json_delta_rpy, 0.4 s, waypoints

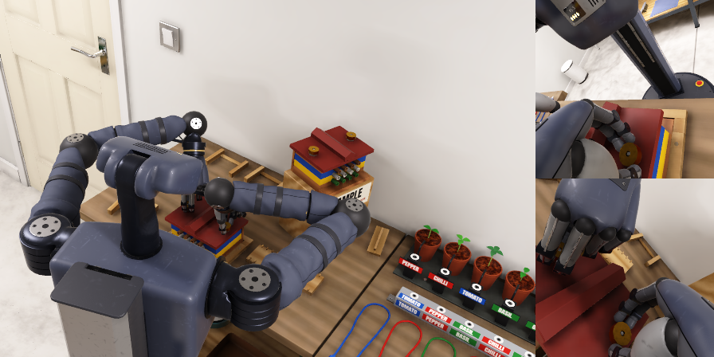R 428 -51 108, 0 0 -100, 100 1 0, 24, tips 14 27 124, 24 66 125, 6 66 125, -10 43 56, -22 42 51. L 478 75 108, -1 0 -100, 94 35 -1, 24, tips 15 -27 124, 24 -67 125, 6 -65 125, -10 -43 56, -22 -42 51. Base. Camera -672 -394 1153, 78 17 -61, 26 -96 7

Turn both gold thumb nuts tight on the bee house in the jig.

{"right": {"position": {"x": 0.0, "y": 1.5, "z": 0.0}, "rotation": {"roll": 0.0, "pitch": 0.4, "yaw": 40.4}, "grip": 0.31, "thumb": {"thumb_x": 0.1, "thumb_y": -2.1, "thumb_z": 0.1}, "index": {"index_x": 0.1, "index_y": 3.4, "index_z": 0.1}, "middle": {"middle_x": 0.0, "middle_y": 4.1, "middle_z": 0.2}, "ring": {"ring_x": 0.0, "ring_y": -2.0, "ring_z": 4.5}, "little": {"little_x": 0.5, "little_y": -1.5, "little_z": 3.0}}, "left": {"position": {"x": -0.3, "y": -0.2, "z": -0.4}, "rotation": {"roll": 0.1, "pitch": -0.5, "yaw": 38.3}, "grip": 0.31, "thumb": {"thumb_x": 0.1, "thumb_y": 2.3, "thumb_z": 0.1}, "index": {"index_x": 0.0, "index_y": -2.9, "index_z": 0.2}, "middle": {"middle_x": 0.0, "middle_y": -4.0, "middle_z": 0.0}, "ring": {"ring_x": 0.0, "ring_y": 1.5, "ring_z": 4.0}, "little": {"little_x": 0.5, "little_y": 1.0, "little_z": 4.0}}, "base": {"forward": 0.1, "left": 0.0, "turn_left": 0.0}}
